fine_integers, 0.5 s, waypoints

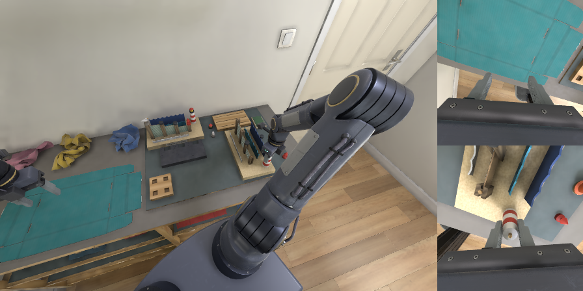R 253 -496 105, 1 0 -100, 13 -99 0, 27. L 544 299 217, 0 0 -100, -10 -99 0, 67. Base. Head -36 51. Camera 34 -45 747, 51 -37 -78, -59 -81 0
25324,-49589,10543,31347,1997,81,2690,54420,29938,21689,31334,-1635,-51,6725,0,0,0,-6302,8912

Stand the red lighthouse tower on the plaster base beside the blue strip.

25368,-49494,10270,31337,2001,64,2123,54393,29952,21699,31339,-1635,-43,6725,-14,-26,0,-6296,8912
